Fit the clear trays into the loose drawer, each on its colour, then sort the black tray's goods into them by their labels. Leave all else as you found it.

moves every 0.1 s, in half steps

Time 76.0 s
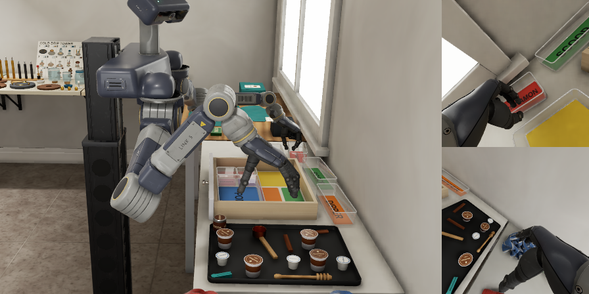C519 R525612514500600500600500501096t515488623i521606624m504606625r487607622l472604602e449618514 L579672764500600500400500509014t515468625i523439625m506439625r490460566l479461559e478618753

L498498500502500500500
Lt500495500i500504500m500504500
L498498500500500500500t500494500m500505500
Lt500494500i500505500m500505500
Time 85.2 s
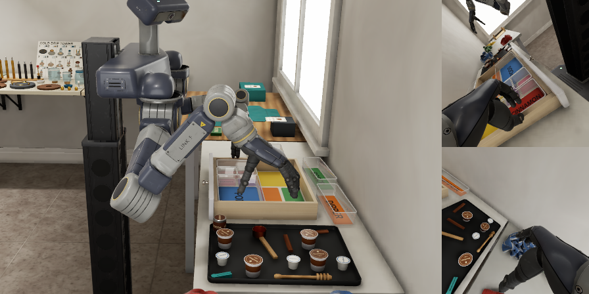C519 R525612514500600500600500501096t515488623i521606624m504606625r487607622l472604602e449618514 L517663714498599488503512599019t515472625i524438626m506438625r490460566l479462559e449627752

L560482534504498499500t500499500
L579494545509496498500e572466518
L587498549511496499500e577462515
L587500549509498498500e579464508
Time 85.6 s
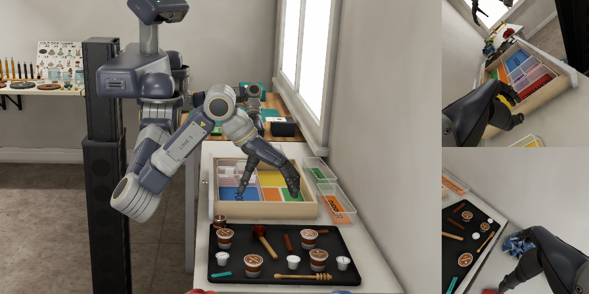C519 R525612514500600500600500501096t515488623i521606624m504606625r487607622l472604602e449618514 L534660724499600494501506600022t515472625i524436626m506435626r490460566l478461560e463620755

L585500548509498496500e578464501
L572502541509498496500
L550506529507498498500
L529508518504498499500
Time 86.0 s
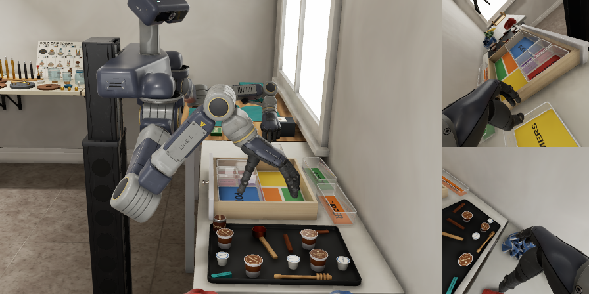C519 R525612514500600500600500501096t515488623i521606624m504606625r487607622l472604602e449618514 L550661733500600499500501600022t515472625i524436626m506435626r490460566l478461560e478614755

L512504509
hold
hold
hold
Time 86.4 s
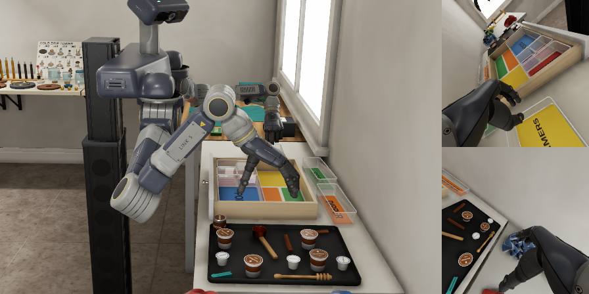C519 R525612514500600500600500501096t515488623i521606624m504606625r487607622l472604602e449618514 L551661734500600500499500600022t515472625i524436626m506435626r490460566l478461560e480614754

hold
L496514499t500499500m500501500
L496528499
L496536501
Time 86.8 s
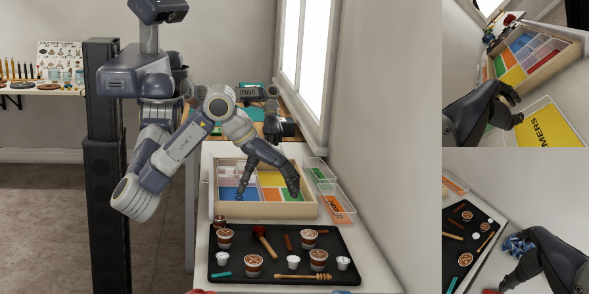C519 R525612514500600500600500501096t515488623i521606624m504606625r487607622l472604602e449618514 L551665734500600500499500600021t515471625i524436626m506436626r490460566l478461560e479616754

L496538499t500498500i500501500
L498536500t500493498i499504499m500503499r500500499l500500499
L498530500t500498500i500501500m500501500r499500500l501500500
L498516500i500501500m500501500
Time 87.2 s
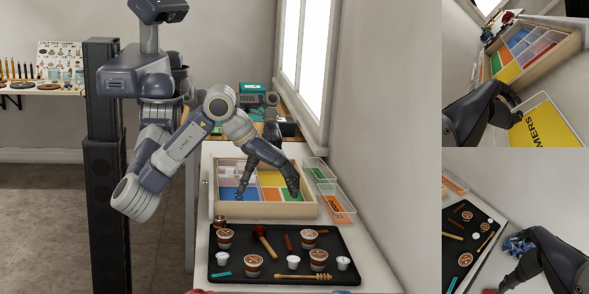C519 R525612514500600500600500501096t515488623i521606624m504606625r487607622l472604602e449618514 L551673734500600500499500600015t515467624i524438625m506437625r490460566l479461560e479619752

Le501494502
hold
Lt500495500i500505500m500504500
Lt500494500m500505500
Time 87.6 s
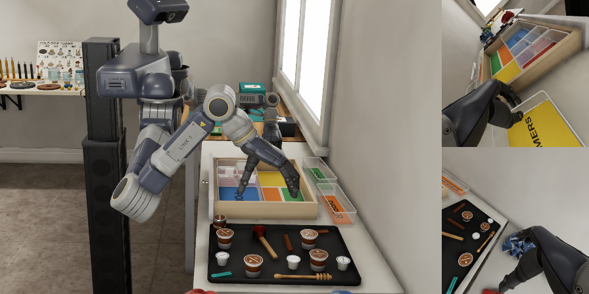C519 R525612514500600500600500501096t515488623i521606624m504606625r487607622l472604602e449618514 L551673734500600500499500600011t515466625i524440626m506440625r490460566l479461560e479619752

Lt500494500i500506500m500505500
Lt500494500i500506500m500505500
Lt500494500i500506500m500505500
Lt500500499i500505500m500505500
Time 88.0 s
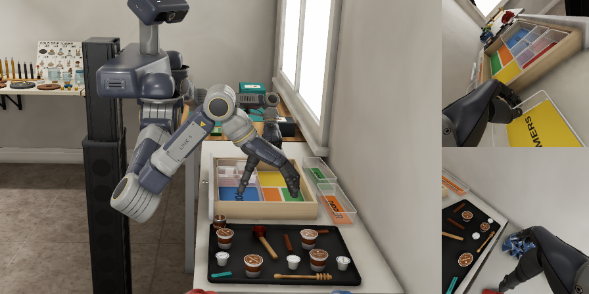C519 R525612514500600500600500501096t515488623i521606624m504606625r487607622l472604602e449618514 L551673734500600500499500600000t515461625i524446626m506445626r490460566l479461560e479618752

Lt500490497i499505498m500503498
Lt503473488i496512494m499509494r500500497l500500498
Lt505459478i495517491m499515490
Lt506458475i495521489m499518489r500500497l501500497
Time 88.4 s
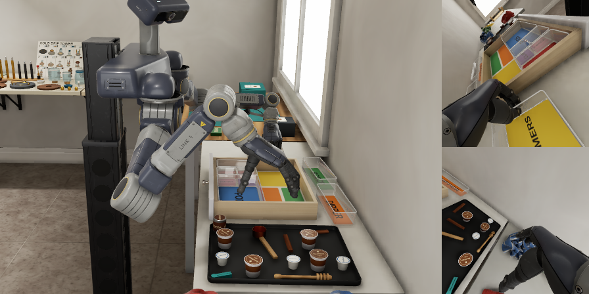C519 R525612514500600500600500501096t515488623i521606624m504606625r487607622l472604602e449618514 L551673734500600500499500600000t514458624i523447626m505446625r490460564l479461558e479619752

Li495522489r500500497
Ll501499498
Lr500500497l500500498
Ll500500498
Lr500499497l500500498
L498494500
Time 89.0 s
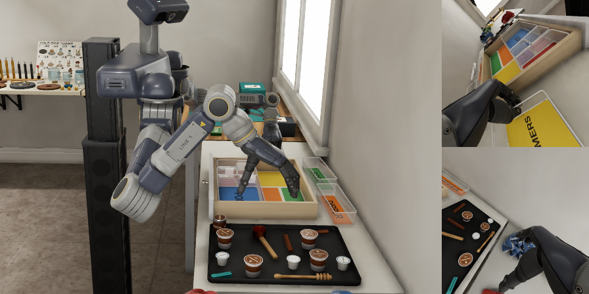C519 R525612514500600500600500501096t515488623i521606624m504606625r487607622l472604602e449618514 L551673734500600500499500600000t515458624i524447626m505446625r490460559l479460554e479619752

L498476500t507460476r500499497l500499498
L498452500
L499426498
L498408491r500499499l500499499e503462513
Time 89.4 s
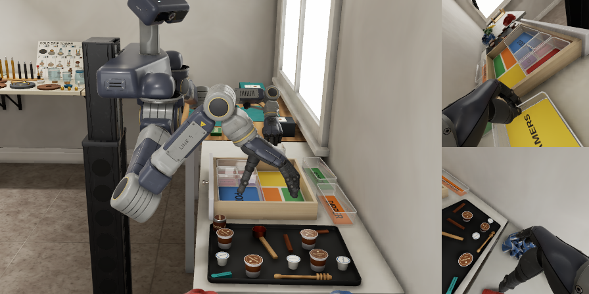C519 R525612514500600500600500501096t515488623i521606624m504606625r487607622l472604602e449618514 L551664733500600500499500600000t515459624i524447626m505447625r490459557l478459552e479615754

L500406469502500500500e507460512
L504418445504500501500e513468505
L506446421504500499500t507459475r500498499e519484499
L508472405504498499500e525496492
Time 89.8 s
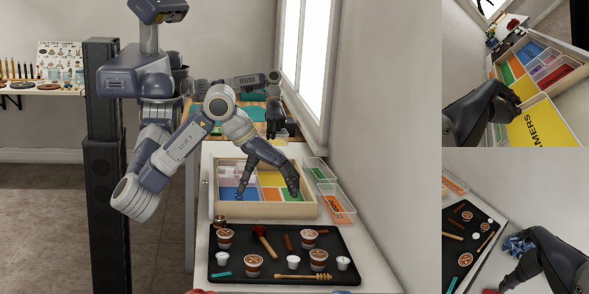C519 R525612514500600500600500501096t515488623i521606624m504606625r487607622l472604602e449618514 L552647722500600502499498600000t515459624i524447626m505447625r490458556l478458551e481609755

L510490397504498501500e532498487
L510496397504500501500
L508498397506500500500
L508500397506498500500e545498476
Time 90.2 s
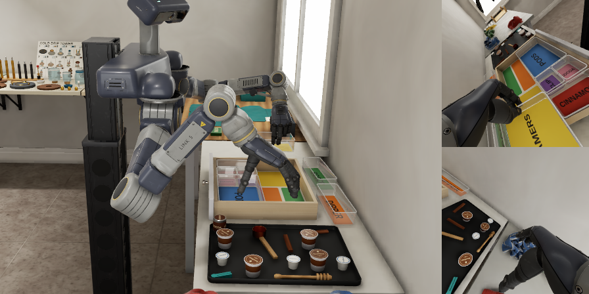C519 R525612514500600500600500501096t515488623i521606624m504606625r487607622l472604602e449618514 L554645699500600506499494600000t515459624i524447626m505447624r490457556l478458551e489609752

L507500399504498499500e550490473
L508500405504500499500
L508508421502500499500
L505518441502498499500
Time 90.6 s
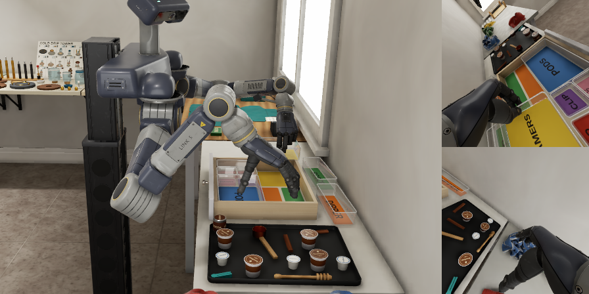C519 R525612514500600500600500501096t515488623i521606624m504606625r487607622l472604602e449618514 L556646681499600510498490600000t515459624i524447626m505447624r490457556l478458551e500608745

L500526467
L499528487
L498518500
hold
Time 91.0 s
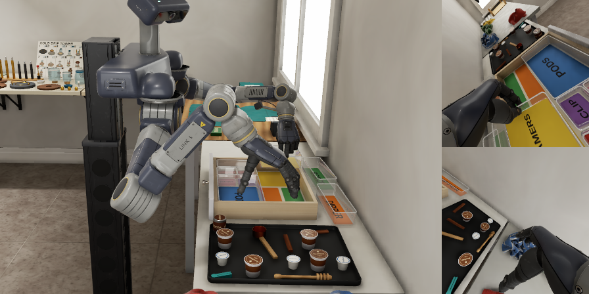C519 R525612514500600500600500501096t515488623i521606624m504606625r487607622l472604602e449618514 L557652674500599510497490599000t515459624i524447626m505447624r490457556l478458551e501611743

hold
hold
hold
hold
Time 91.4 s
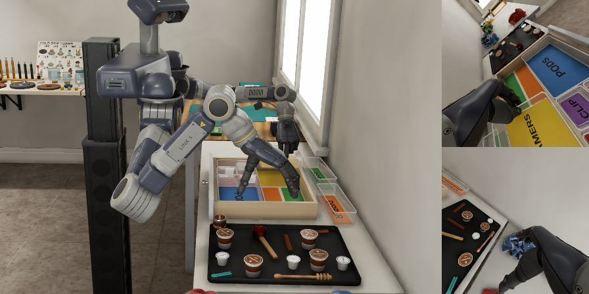C519 R525612514500600500600500501096t515488623i521606624m504606625r487607622l472604602e449618514 L557652674500599510497490599000t515459624i524447626m505447624r490457556l478458551e501611743

hold
hold
hold
L500500502
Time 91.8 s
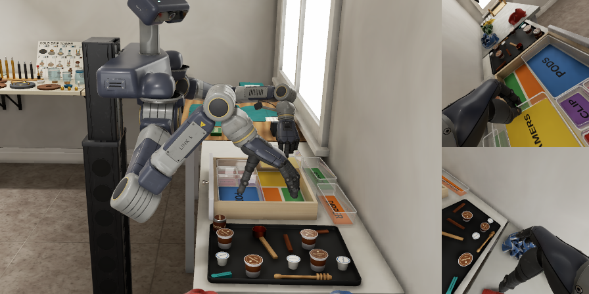C519 R525612514500600500600500501096t515488623i521606624m504606625r487607622l472604602e449618514 L557652674500599510497490599000t515459624i524447626m505447624r490457556l478458551e501611743

hold
hold
L498498501
hold
hold
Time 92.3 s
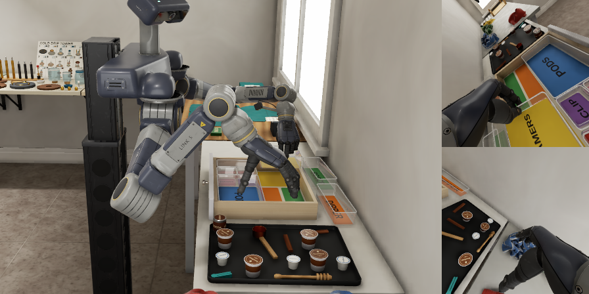C519 R525612514500600500600500501096t515488623i521606624m504606625r487607622l472604602e449618514 L557652674500599510497490599000t515459624i524447626m505447624r490457556l478458551e501611743

L498502501502498500500e500496502
L496506501502494500500e500496502
Le497498503
L498502501
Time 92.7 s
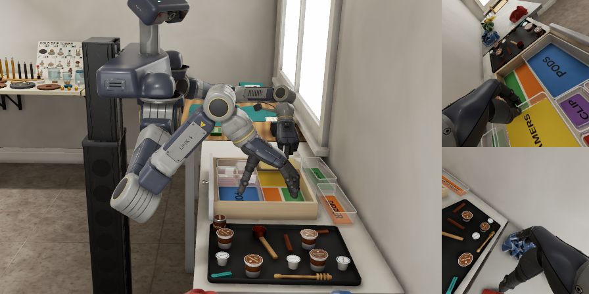C519 R525612514500600500600500501096t515488623i521606624m504606625r487607622l472604602e449618514 L557653674499599511495489599000t515459624i524447626m505447624r490457556l478458551e501611744

L498508501
L498518501
L498522501
L498522501
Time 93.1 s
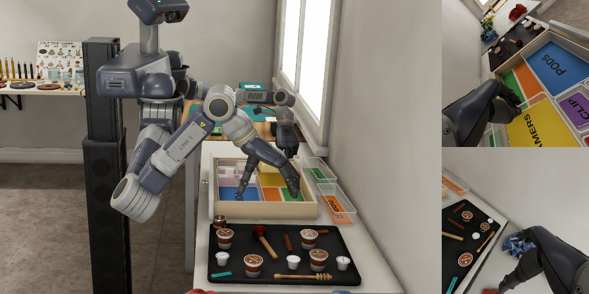C519 R525612514500600500600500501096t515488623i521606624m504606625r487607622l472604602e449618514 L557657674499599511495489599000t515459624i524447626m505447624r490457556l478458551e500612743

L498522501i494522488m499517490
L498520501
L500512502
hold
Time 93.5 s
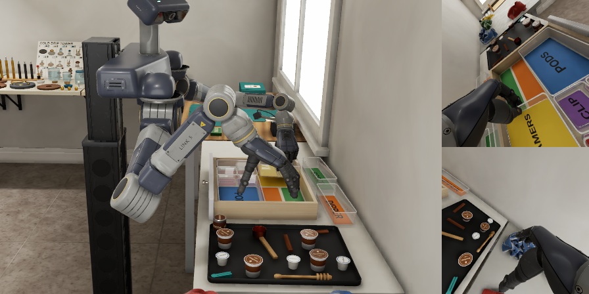C519 R525612514500600500600500501096t515488623i521606624m504606625r487607622l472604602e449618514 L557661674499599511495489599000t515459624i524448625m507447624r490457556l478458551e499615743

hold
L498498500
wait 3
L498512510500498498500
L498526516499496496500e482512508
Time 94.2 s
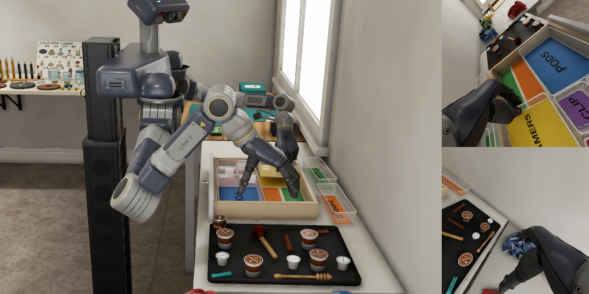C519 R525612514500600500600500501096t515488623i521606624m504606625r487607622l472604602e449618514 L557662675500599511494489599000t515459624i524448625m507447624r490457556l478458551e499616743

L498530516499496496500e482514508
L499530512499496496500e484514504
L499528506
L497524503
